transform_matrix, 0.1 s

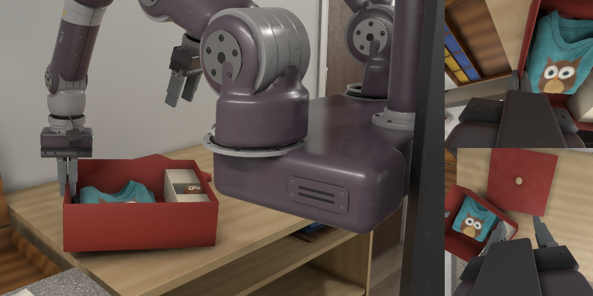R 537 -157 244, 38 6 -92, 19 -98 1, 59. L 554 156 105, 8 6 -100, -59 -80 -9, 8. Base. Camera -289 669 456, 62 -73 -28, -77 -64 -2
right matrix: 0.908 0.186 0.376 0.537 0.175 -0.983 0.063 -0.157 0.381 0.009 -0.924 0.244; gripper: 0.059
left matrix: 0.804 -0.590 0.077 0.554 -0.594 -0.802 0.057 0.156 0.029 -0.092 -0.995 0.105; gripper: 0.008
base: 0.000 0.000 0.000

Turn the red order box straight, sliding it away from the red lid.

left matrix: 0.854 -0.517 0.068 0.538 -0.520 -0.852 0.060 0.168 0.027 -0.087 -0.996 0.105; gripper: 0.007
